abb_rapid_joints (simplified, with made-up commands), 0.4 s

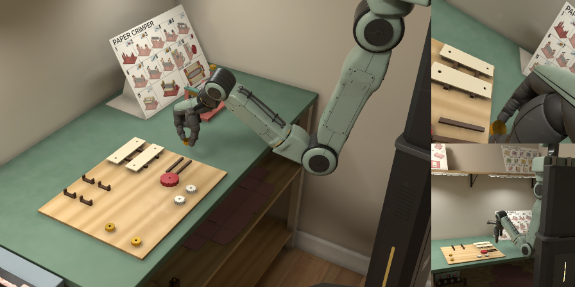R joints -25 7 120 -21 -96 29, 552 155 101, 0 0 -100, 98 -21 0, 9, tips 19 36 149, 21 75 150, 8 53 76, -13 51 68. Torso joints 637. Base. Camera -439 1326 1099, 50 -67 -55, -79 -61 3
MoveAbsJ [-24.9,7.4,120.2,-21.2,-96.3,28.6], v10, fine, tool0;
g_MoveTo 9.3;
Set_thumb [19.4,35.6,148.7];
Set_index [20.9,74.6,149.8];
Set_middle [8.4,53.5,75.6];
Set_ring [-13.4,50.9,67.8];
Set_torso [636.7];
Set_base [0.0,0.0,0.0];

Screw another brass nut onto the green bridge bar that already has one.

MoveAbsJ [-8.6,10.0,119.5,-12.6,-94.5,15.5], v300, fine, tool0;
g_MoveTo 0.0;
Set_thumb [19.6,45.5,146.4];
Set_index [22.1,64.6,147.1];
Set_middle [8.4,53.5,75.5];
Set_ring [-13.4,50.2,68.4];
